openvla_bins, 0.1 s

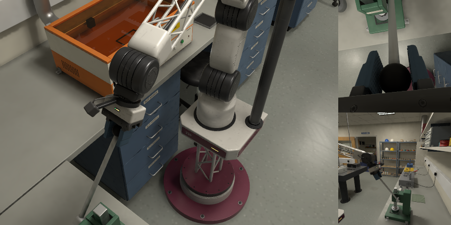R -137 63 895, -29 87 41, -78 -46 42, 36. Camera 1984, 0 -68 -73

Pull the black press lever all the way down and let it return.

135 131 144 130 129 128 0
